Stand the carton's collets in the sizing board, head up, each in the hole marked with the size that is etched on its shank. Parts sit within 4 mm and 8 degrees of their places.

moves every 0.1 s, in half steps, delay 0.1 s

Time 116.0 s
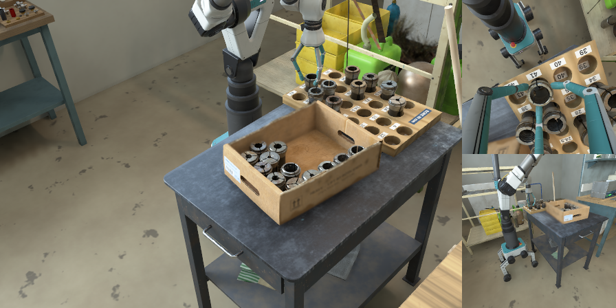C539 R556729643500600500597500477054t500468698i531517699m473516698e505604589

R498472504t500499500i501501500m499501500
R500442503t500498500i501501500m499501500
R498416497t500498500i502501500m498501500
R494406469497498500500t500497500i501501500m496502500e425482480
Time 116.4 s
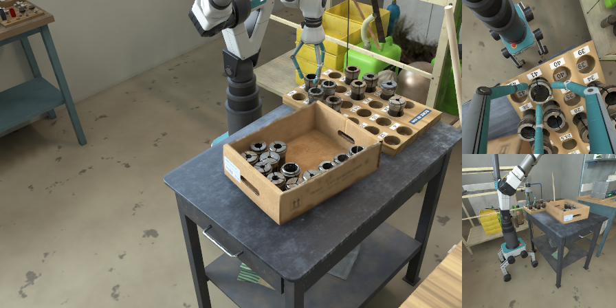C539 R556724643500600500597500477058t500465698i532519699m471517698e500601589

R484412438498496501500t500497501m496502501e407492467
R478436408498494501500t500497501e397510451
R473460389498492501500e396526442
R470482378497488500500e400540442
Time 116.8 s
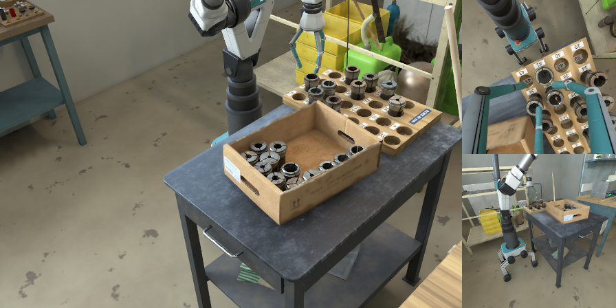C539 R554710632500600499598500479065t500462699i534519699m467519699e483602582

R469492374497488500500e402548445
R469498374497488500500e407552451
R471498373497488500500e411552458
R471498373496488501500e415552463
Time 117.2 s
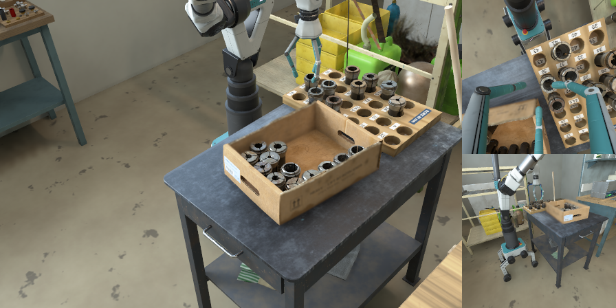C539 R548709610501600499599499486065t500461699i534520699m466519699e466610573

R469498374496486501500e420552469
R467498375496488501500e426552474
R469498374497488500500e431550481
R469498374497488500500e438550483
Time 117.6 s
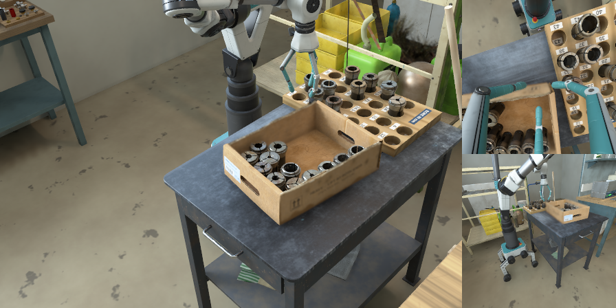C539 R543709587501600498600499494065t500461699i534520699m466519699e453619569

R469498374497486500500e443546486
R471498373497486500500e453542489
R469498374497488500500e460538491
R469498374496488498500
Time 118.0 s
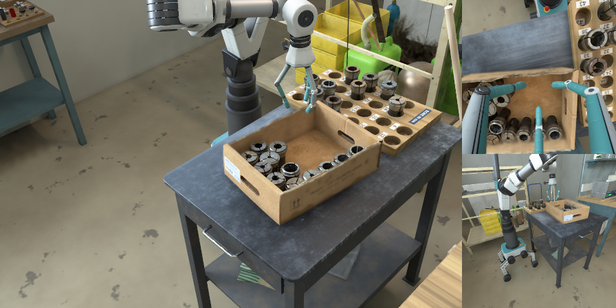C539 R537709565502600498600498502065t500461699i534520699m466519699e444626567

R469498374496488498500
R469498374497486500500
R469498374497488500500e492522493
R472502374497488500500e497530490
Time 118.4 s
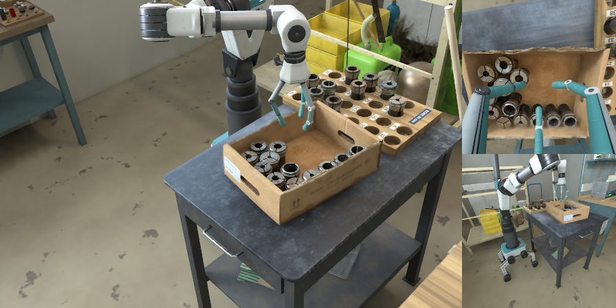C539 R532709542503600497600498509065t500461699i534520699m466519699e440632565

R470506378496490501500e502538486
R473518392e509542483
R476530409497496500500e512532486
R485530443
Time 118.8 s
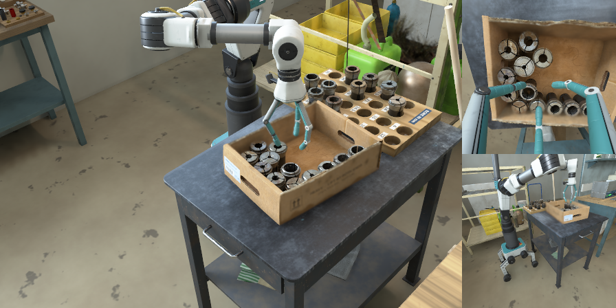C539 R527711521503600497599498515065t500461699i534520699m466519699e441637563

R492526471
R498514491
hold
hold
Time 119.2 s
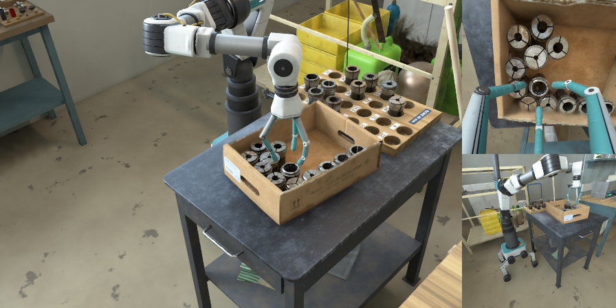C539 R525716515503600496599497515065t500461699i534520699m466519699e442639562

hold
hold
R502510503
R502524503
R502542503498500501500
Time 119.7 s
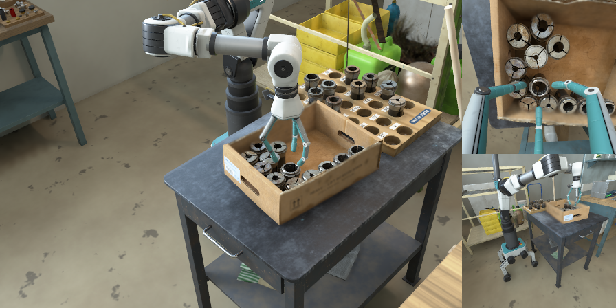C539 R525717515503600496599497515065t500461699i534520699m466519699e442640562

R501550502
R500548503
R500538503t500502500i498499500m502499500e505510496
R500524503t500504499i495497499m506497499
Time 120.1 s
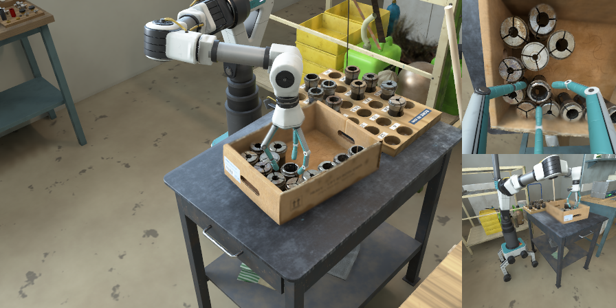C539 R526725515503600495599498515065t500461699i533520699m466519699e442643561

R501514504t500502500i499499500m502499500
R501506504t500504499i495497499m506497499
Rt500499501i501501501m499500501
hold
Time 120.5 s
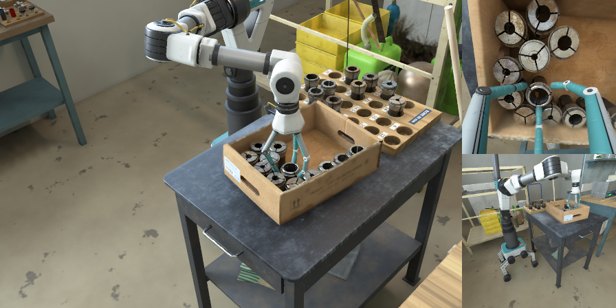C539 R526728515503600495599498515056t500466699i529517698m470517699e443643561

Rt500501501i499499501m499500501
Rt500502500i497498500m504498500
Rt500509498i489493498m513493497
Rt500517496i480488494m523488494
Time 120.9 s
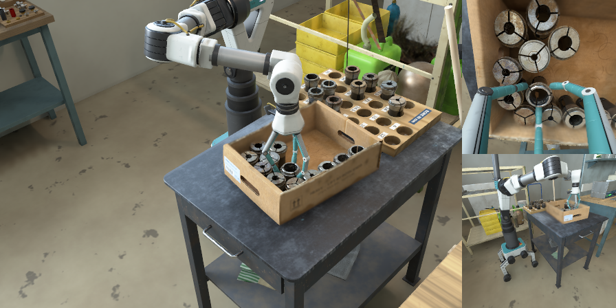C539 R526729515503600495599498515053t500467699i528516699m471516700e442643561

Rt500516496i479488494m522488493
R500496503t500513497i482491495m518490495
R500494503t500514497i480489494m520488494
R500482503t500518496i475487492m525485492
R500466503i474486492m526485492
R500434503t500519495
